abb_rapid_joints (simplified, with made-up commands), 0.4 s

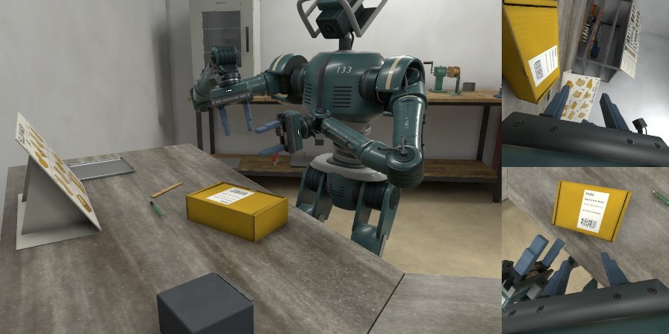R joints 77 31 -55 106 88 -100 36, 443 -70 225, 8 33 -94, 57 -79 -23, 55. L joints 55 27 -82 136 161 93 -15, 438 16 200, 96 -22 -17, 17 -3 99, 55. Torso joints 451. Base. Camera 1227 764 466, -67 -68 -30, -70 71 -1
T_ROB_R: MoveAbsJ [76.6,31.4,-55.0,105.9,88.2,-100.1,36.4], v10, fine, tool0;
T_ROB_R: g_MoveTo 54.9;
T_ROB_L: MoveAbsJ [55.2,26.6,-82.3,135.7,160.8,92.7,-14.6], v10, fine, tool0;
T_ROB_L: g_MoveTo 54.8;
Set_torso [450.6];
Set_base [0.0,0.0,0.0];

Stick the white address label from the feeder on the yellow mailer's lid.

Stop;
